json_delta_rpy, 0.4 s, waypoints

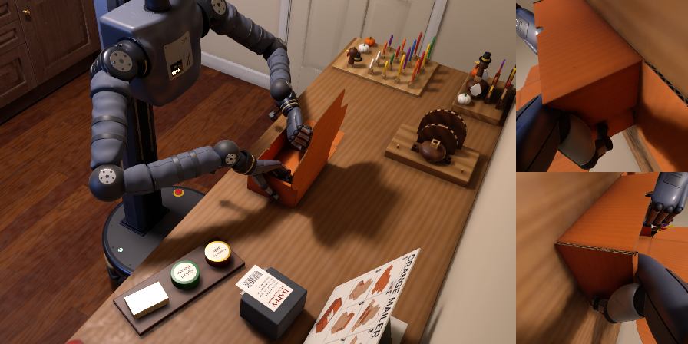R 558 -132 32, 69 -7 -72, 1 100 -9, 12, tips 17 41 123, 21 69 124, 5 67 123, -13 68 121, -27 79 110. L 566 97 53, 92 11 -39, -9 99 7, 0, tips 18 -36 106, 20 -50 106, 6 -45 63, -10 -43 56, -22 -42 51. Base. Camera 999 -1114 1118, -34 65 -68, 86 51 6

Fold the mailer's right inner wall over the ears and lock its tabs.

{"right": {"position": {"x": 0.1, "y": 3.7, "z": -7.6}, "rotation": {"roll": 1.6, "pitch": -1.0, "yaw": 1.3}, "grip": 0.00, "thumb": {"thumb_x": -5.9, "thumb_y": 14.7, "thumb_z": -6.9}, "index": {"index_x": 0.0, "index_y": 2.7, "index_z": 0.5}, "middle": {"middle_x": 0.0, "middle_y": -0.4, "middle_z": 0.6}, "ring": {"ring_x": 0.0, "ring_y": 3.8, "ring_z": 1.1}, "little": {"little_x": 0.0, "little_y": 0.6, "little_z": 0.0}}, "left": {"position": {"x": 4.6, "y": 2.5, "z": -8.8}, "rotation": {"roll": 0.3, "pitch": -0.7, "yaw": 0.2}, "thumb": {"thumb_x": 0.0, "thumb_y": -19.0, "thumb_z": -12.0}, "index": {"index_x": 4.0, "index_y": 18.0, "index_z": -16.0}, "middle": {"middle_x": -0.1, "middle_y": 0.0, "middle_z": 0.8}, "ring": {"ring_x": 0.6, "ring_y": 1.4, "ring_z": 1.1}, "little": {"little_x": 0.4, "little_y": 0.0, "little_z": 0.0}}, "base": {"forward": -0.1, "left": 0.0, "turn_left": 0.0}}
